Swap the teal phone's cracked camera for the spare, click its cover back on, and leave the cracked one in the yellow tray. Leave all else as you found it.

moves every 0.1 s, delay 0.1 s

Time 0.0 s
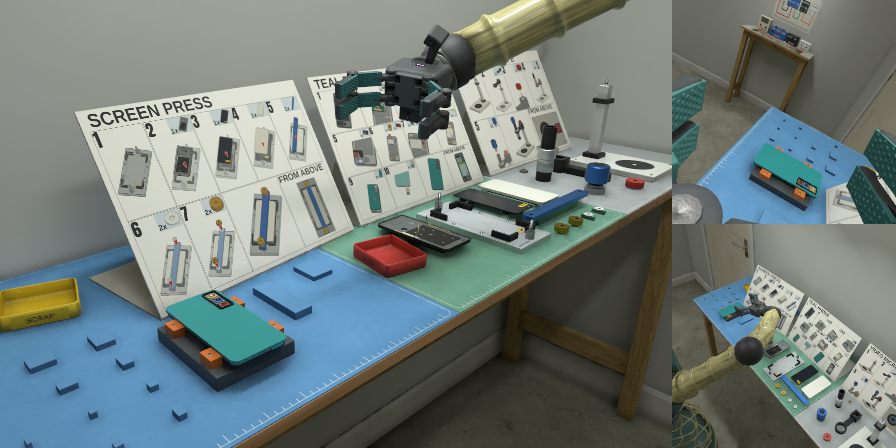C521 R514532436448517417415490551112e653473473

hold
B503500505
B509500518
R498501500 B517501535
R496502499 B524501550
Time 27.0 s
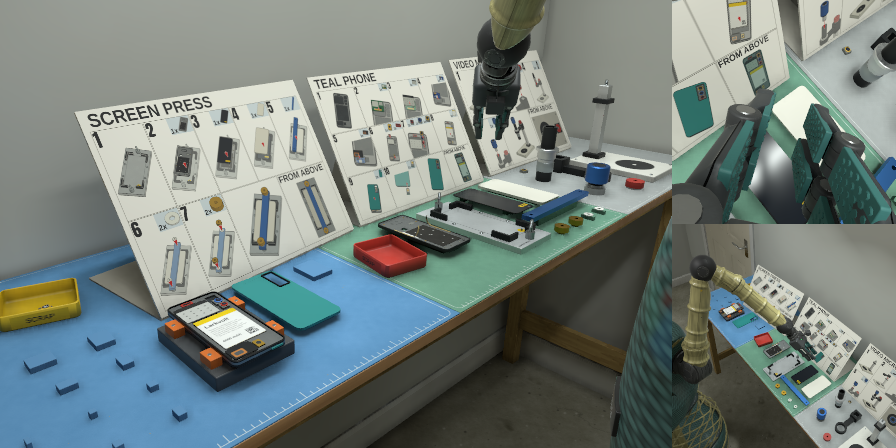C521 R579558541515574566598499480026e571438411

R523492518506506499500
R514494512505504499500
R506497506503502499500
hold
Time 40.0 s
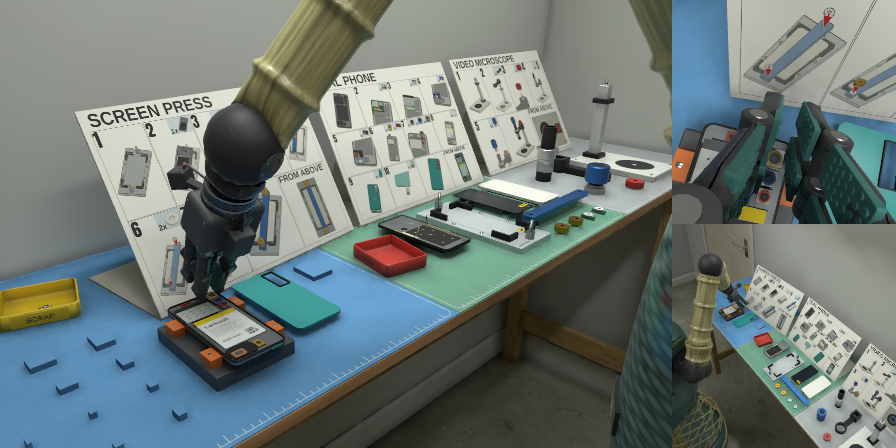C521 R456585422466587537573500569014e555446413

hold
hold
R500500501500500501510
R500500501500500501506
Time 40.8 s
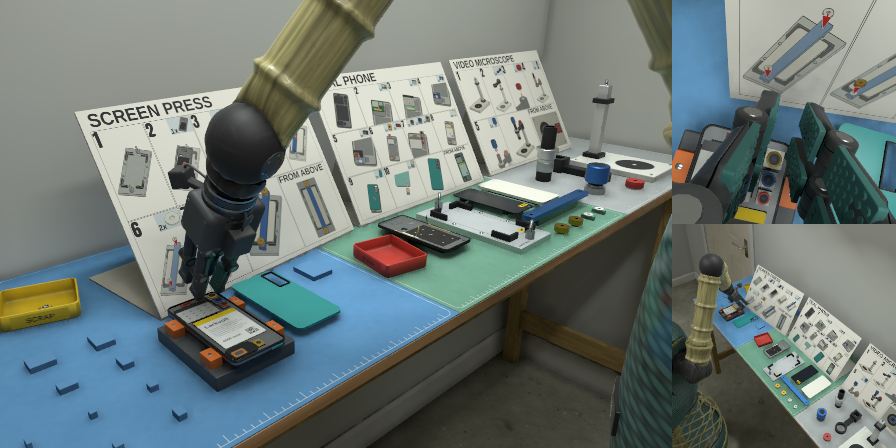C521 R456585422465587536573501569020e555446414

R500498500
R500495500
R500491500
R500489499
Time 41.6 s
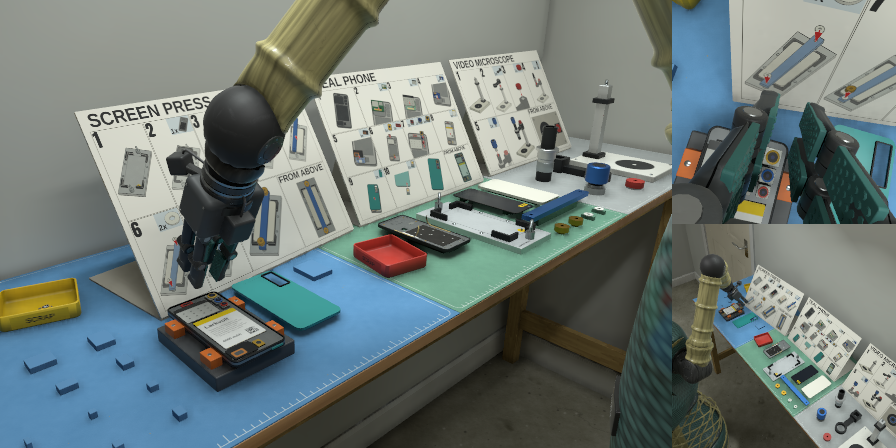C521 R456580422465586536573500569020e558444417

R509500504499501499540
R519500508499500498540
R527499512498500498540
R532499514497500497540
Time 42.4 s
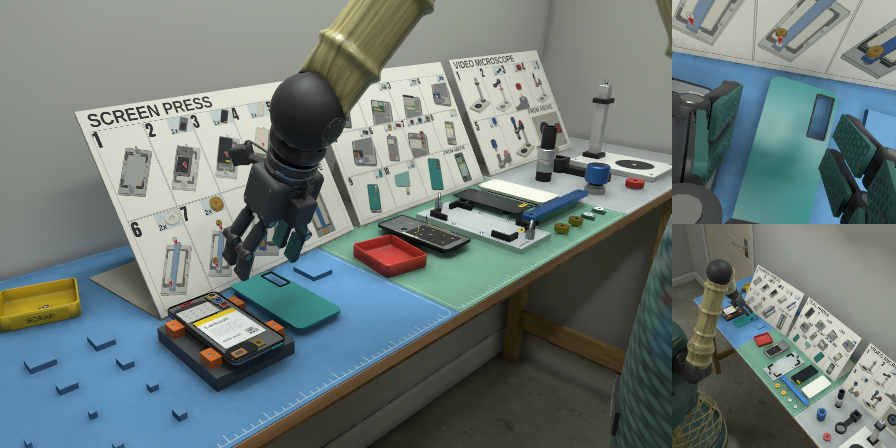C521 R476580431470590531573500569075e572441428

R506517502499501499500
R502512500
R501505500
hold
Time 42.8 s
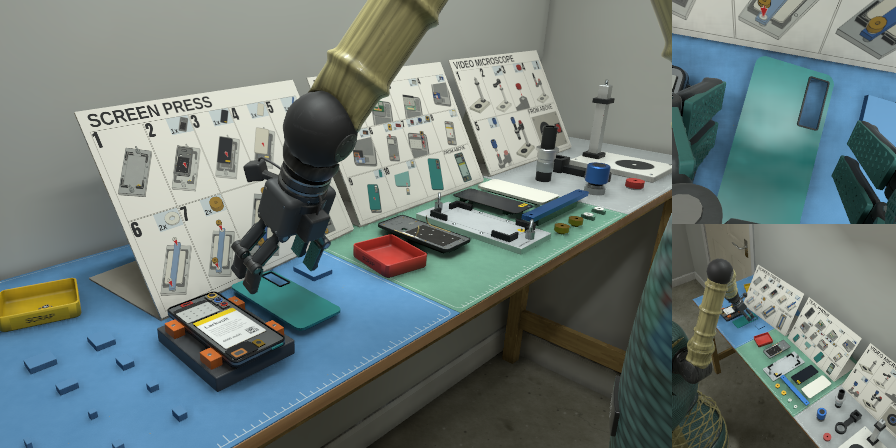C521 R479586432471591530573500568093e571441428

hold
R500506499500499499496
R500511499
R500514500
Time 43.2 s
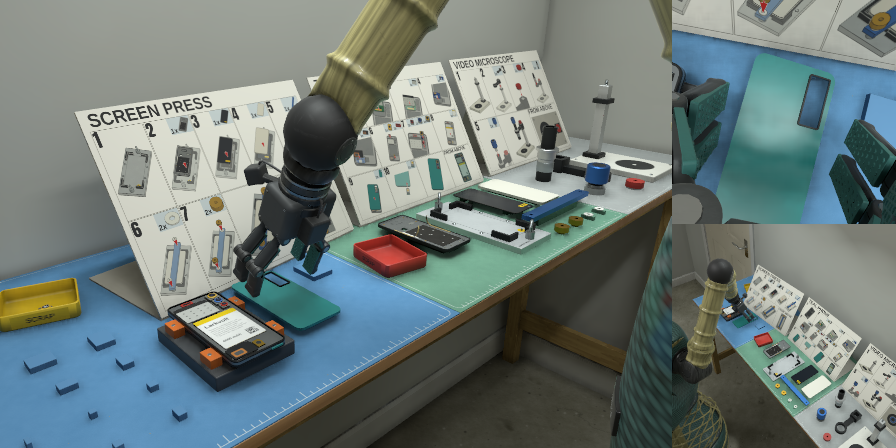C521 R479588432472591530573500569089e570442428

R500513500
R500510500
R500506500
hold
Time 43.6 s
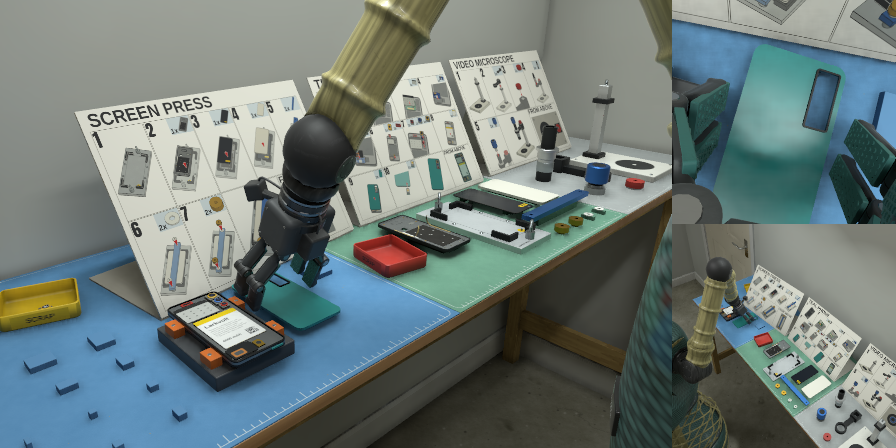C521 R479593433472591530573500569089e565443426

R501501499
hold
R500500500
R500499500500500500460
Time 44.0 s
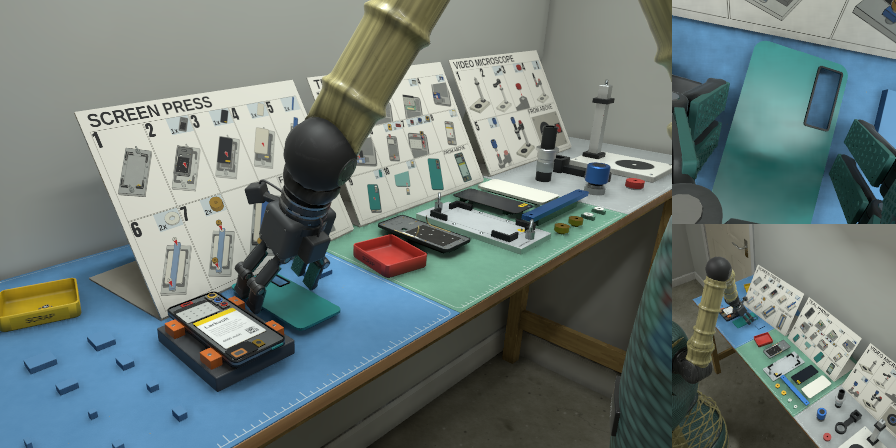C521 R479594432472591530573500569089e564443425

R500500500500500500460
R500500500500500500460
R500500500500500500490
R500500500500500500490
R500500499500500500490
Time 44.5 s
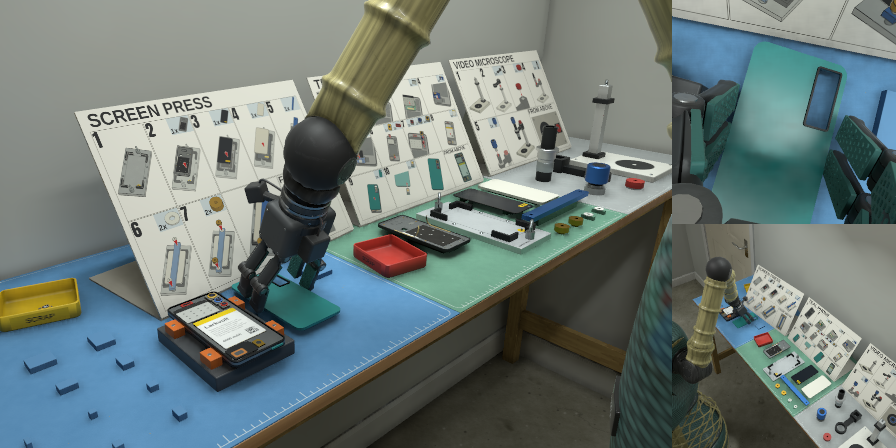C521 R479594432472591530573500569077e564443425

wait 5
R500498500
R500495500
R500490500
R500486500
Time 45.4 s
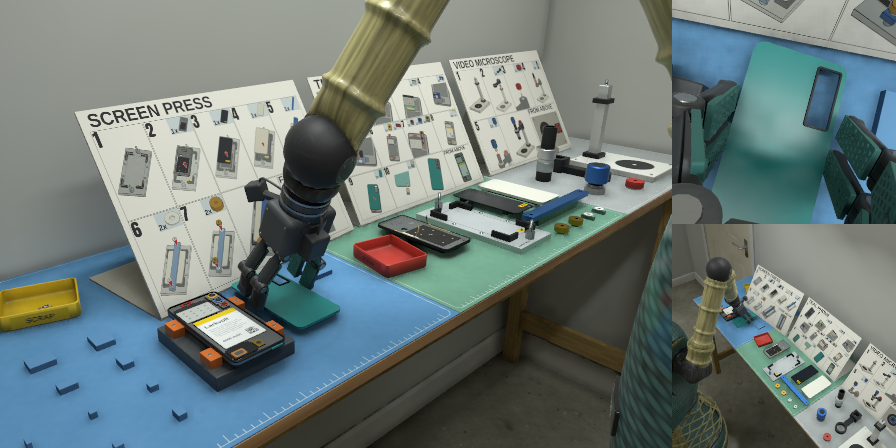C521 R479593432472591530573500569077e565443426

R499482500
R498480497
R492484486
R484490474e492499484
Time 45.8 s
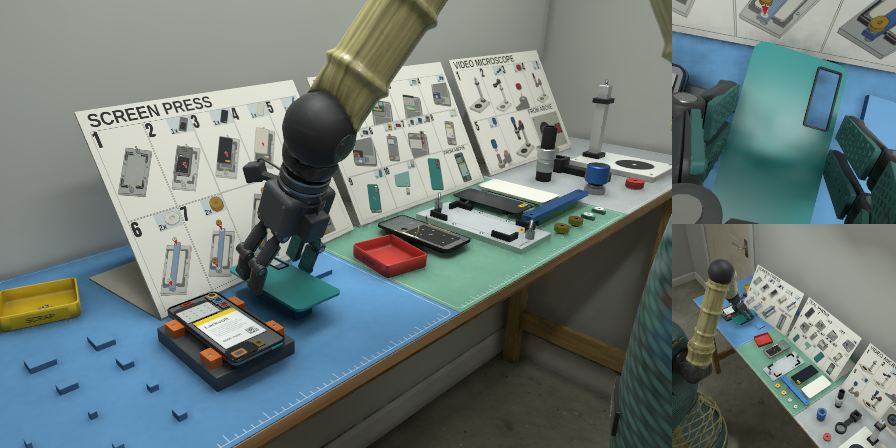C521 R479585432472591530573500569077e571441430

R478496466e482501477
R478499463e479504478
R479501465e480505481
R480501467500500501500e481506482
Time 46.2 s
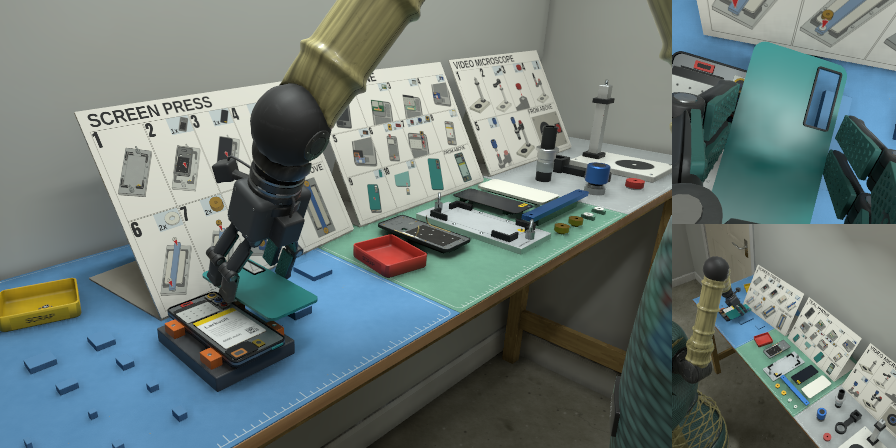C521 R471583419472591531573499568077e565442422

R483501472e484505485
R487502479e487504489
R494505489e491503493
R498506497e495502496
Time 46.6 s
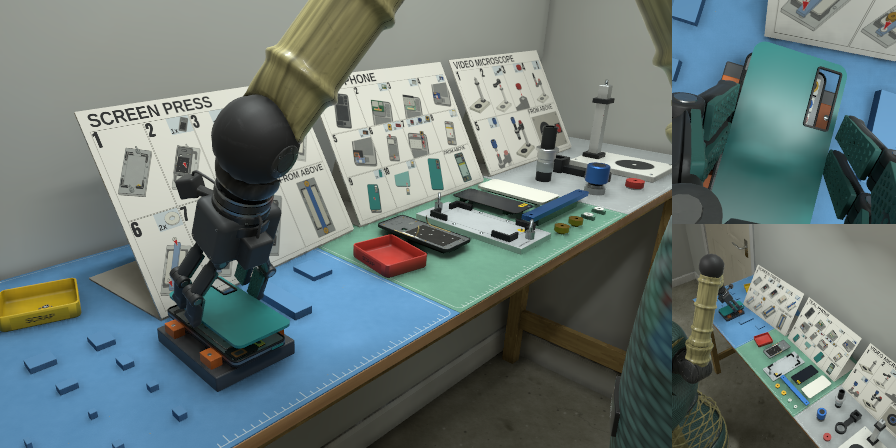C521 R464584407472591531573499568077e558444415

Re498501498
R500501500
hold
hold
R500502500
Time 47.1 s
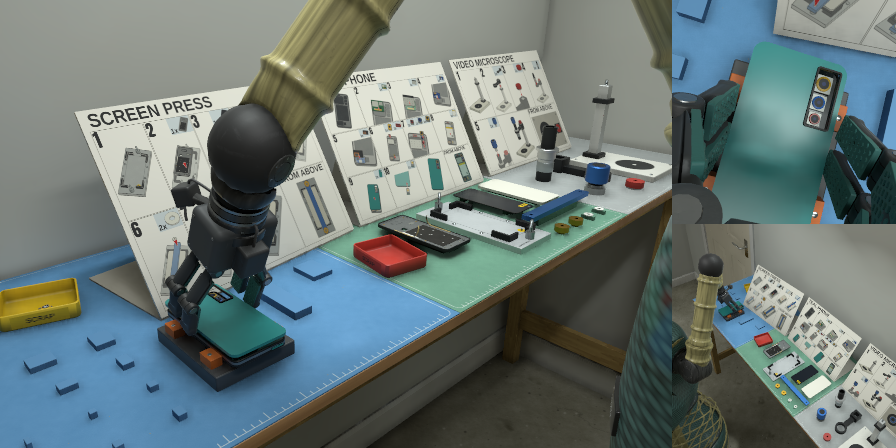C521 R463585406472591531573500568077e556445414

R500504500
R500504499
R500504499
R500506500
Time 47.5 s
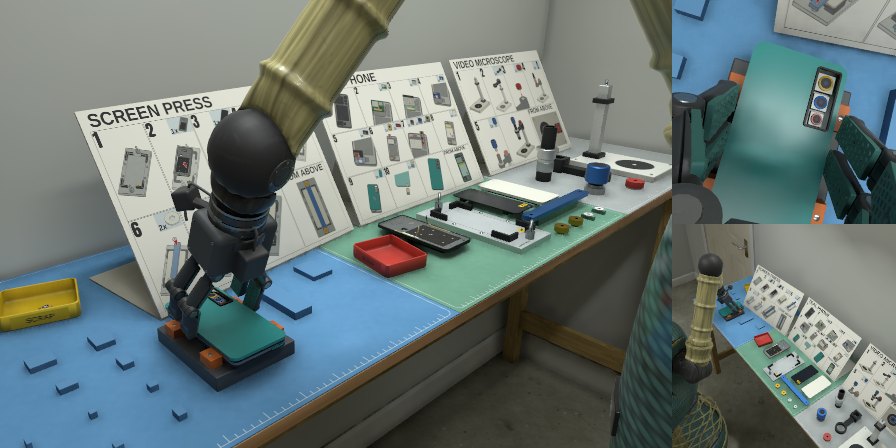C521 R463587406472591531573500568077e556445413

R500508500
R500510501
R499512501
hold
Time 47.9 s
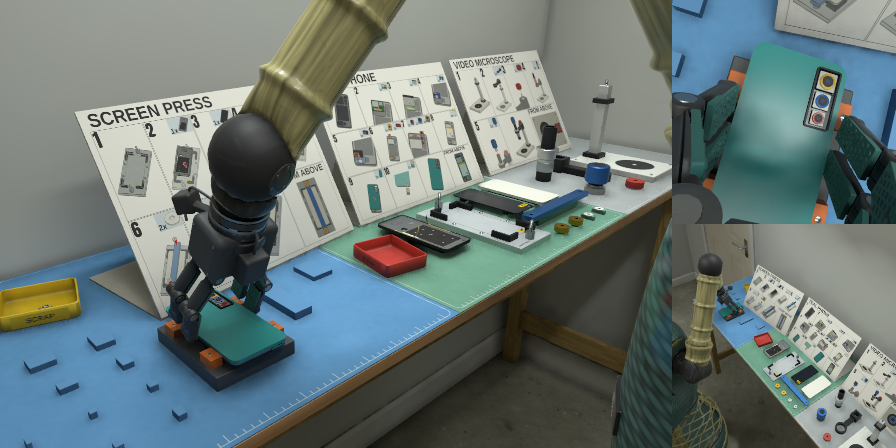C521 R463588406471591531573500568077e555445413

R499511500
hold
hold
R499506501500500500523
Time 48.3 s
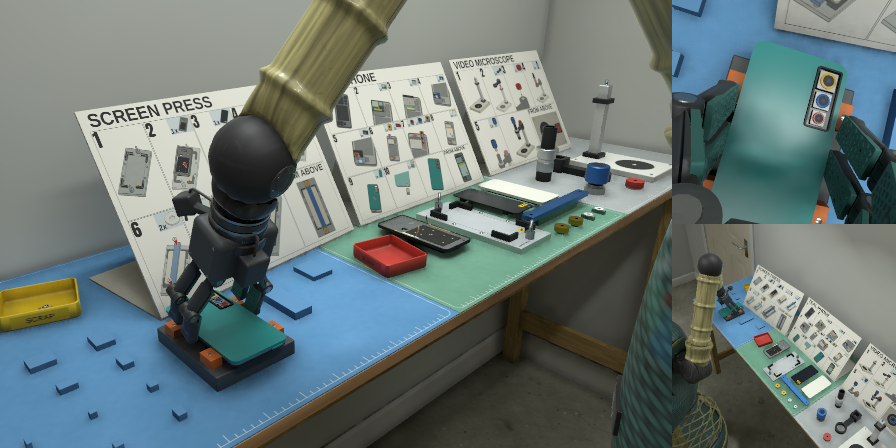C521 R463588406471591531573500568077e554446413

R499503501
R499498500
R501492499
R501489500
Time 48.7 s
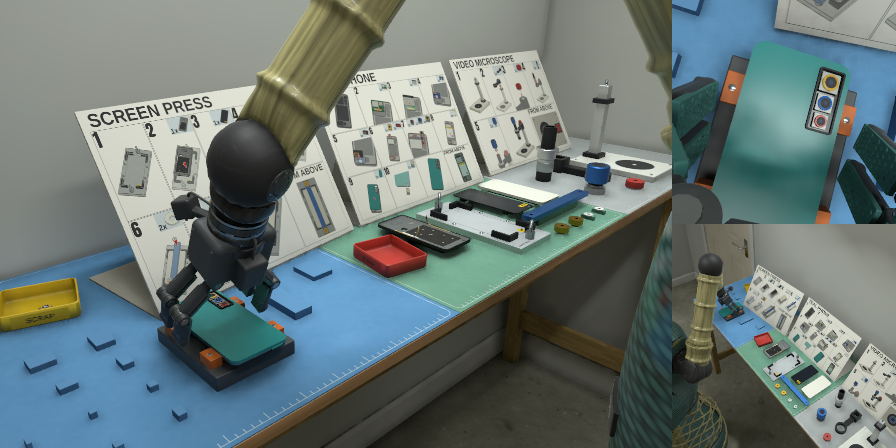C521 R463589406472591531573500568100e554446413

R499485500
R499480500
R500476499501500501500
R498475499505500505500
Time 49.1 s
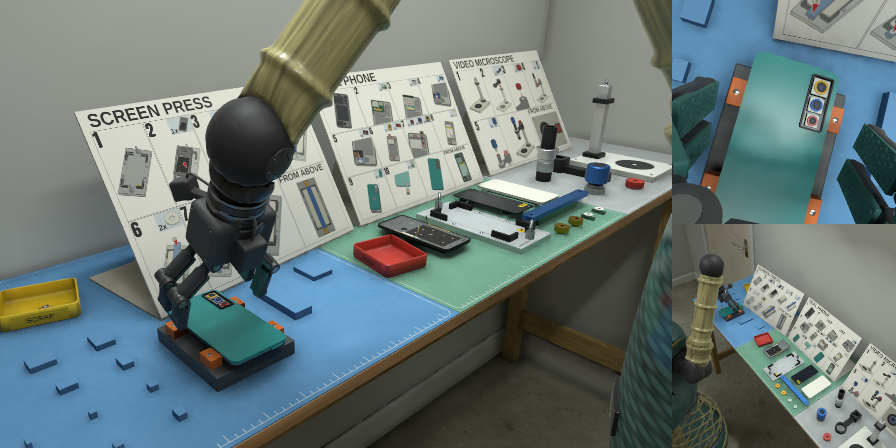C521 R463582406471591531573500568100e558444416

R495476499509500508500
R494475498511500510500e516488453
R494474498512500511500e515491459
R494474499513500512500e513493465
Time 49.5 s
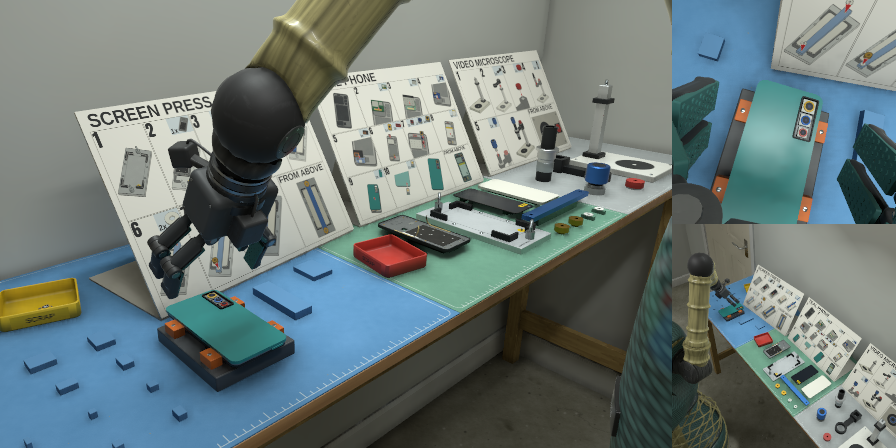C521 R461571405462583540573500568100e565439403

R493475499513500511500e510495471
R494477498511500510500e508497479
R494479499510500510500e506498486
R496483500508500508500e503499492
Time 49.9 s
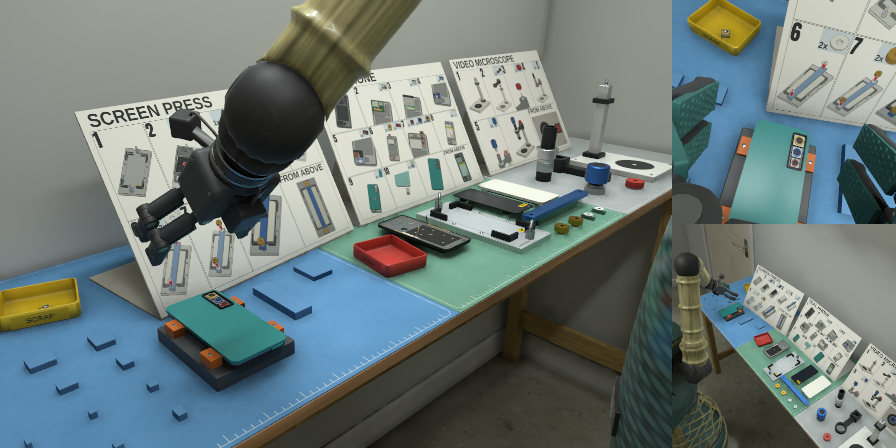C521 R458560405450568554573500568100e570437392

R497488499506500506500e502500494
R498493499504500503500e500500496
Re500500498
hold
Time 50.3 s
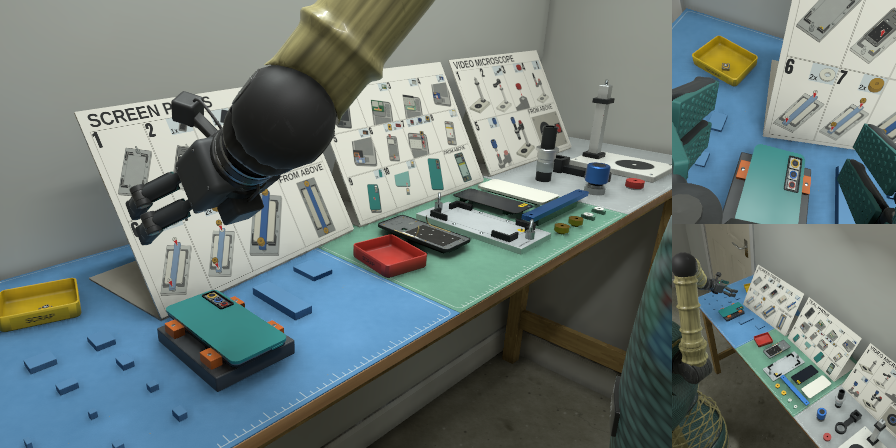C521 R457555405444558560573500568100e571436389

hold
hold
hold
hold
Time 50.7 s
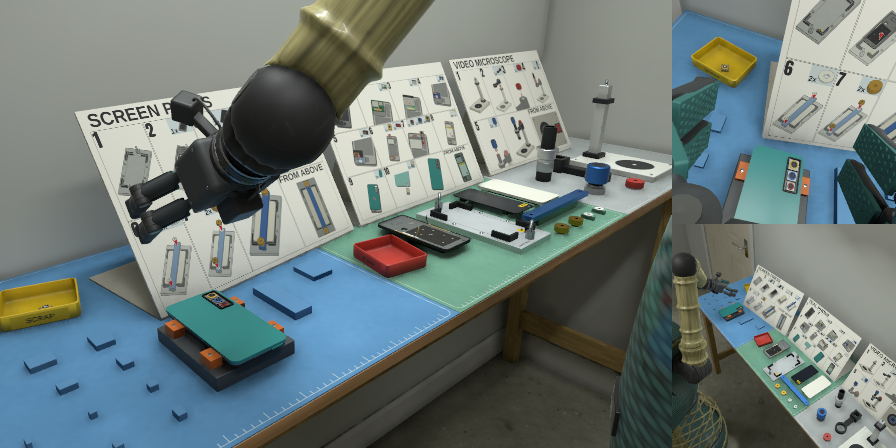C521 R457555405444558560573500568100e571436389

hold
hold
hold
hold
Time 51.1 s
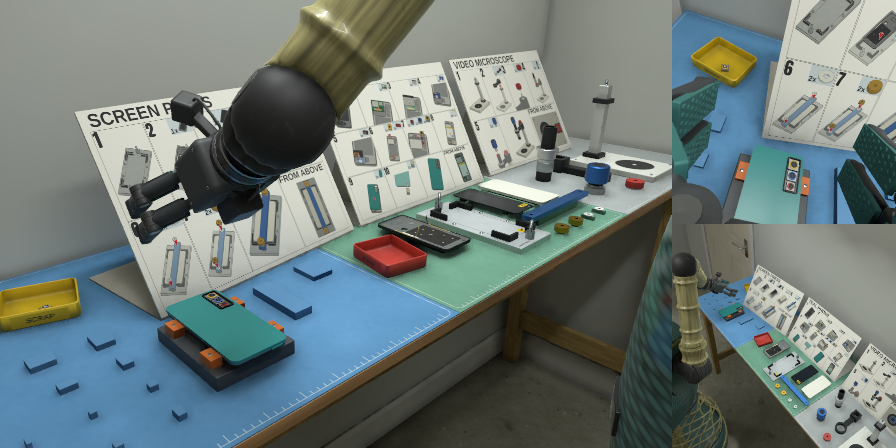C521 R457555405444558560573500568100e571436389

done
